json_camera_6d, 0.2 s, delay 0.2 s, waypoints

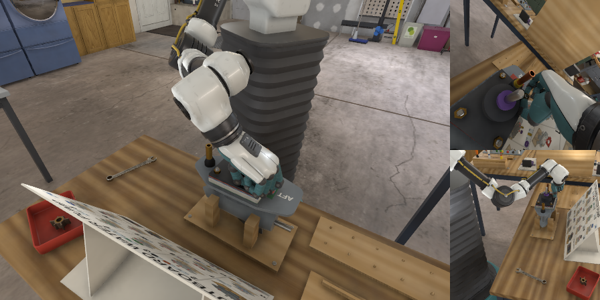R 59 82 504, -1 79 61, 94 22 -27, 4, tips 17 33 106, 18 60 108, 7 43 72, -10 40 63, -21 40 57. Base. Camera 562, 1 -79 -61
{"arm": {"position": [0.059, 0.082, 0.504], "rotation": [0.347, -0.572, 0.743, 0.938, 0.221, -0.268], "gripper": 0.004, "thumb": [0.017, 0.033, 0.106], "index": [0.018, 0.060, 0.108], "middle": [0.007, 0.043, 0.072], "ring": [-0.010, 0.040, 0.063], "little": [-0.021, 0.040, 0.057]}, "base": [0.000, 0.000, 0.000]}

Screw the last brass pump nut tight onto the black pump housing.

{"arm": {"position": [0.062, 0.082, 0.502], "rotation": [-0.299, -0.586, 0.753, 0.954, -0.175, 0.243], "gripper": 0.002, "thumb": [0.018, 0.037, 0.107], "index": [0.018, 0.062, 0.107], "middle": [0.006, 0.043, 0.075], "ring": [-0.010, 0.040, 0.067], "little": [-0.021, 0.040, 0.059]}, "base": [0.000, 0.000, 0.001]}
